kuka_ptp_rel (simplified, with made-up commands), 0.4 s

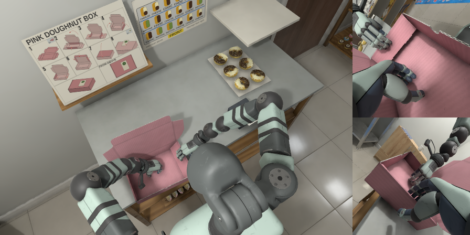R joints 89 43 41 101 -3 -15 -116, 416 -106 848, 3 22 -98, 13 97 22, 36, tips 13 16 104, 17 65 105, 3 65 105, -10 64 102. L joints 96 15 33 91 7 -11 -102, 440 65 817, 1 16 -99, 2 99 16, 30, tips 13 -18 105, 18 -59 105, 3 -61 105, -11 -61 102. Torso joints 812. Base. Camera 28 95 1987, 46 -21 -86, -51 -86 -7

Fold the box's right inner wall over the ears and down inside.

R: PTP_REL {A1 5.09, A2 -8.16, A3 -1.75, A4 1.40, A5 11.07, A6 8.39, A7 6.91}
R: GRIP(29.6)
R: SET_thumb({thumb_x 0.1, thumb_y 4.5, thumb_z 0.1})
R: SET_index({index_x 1.2, index_y 1.1, index_z 0.0})
R: SET_middle({middle_x -0.5, middle_y 1.0, middle_z 0.0})
R: SET_ring({ring_x 0.0, ring_y 2.9, ring_z 0.0})
L: PTP_REL {A1 0.05, A2 -0.03, A3 0.02, A4 0.09, A5 0.04, A6 0.08, A7 0.05}
L: GRIP(36.0)
L: SET_index({index_x 0.1, index_y -1.1, index_z -0.1})
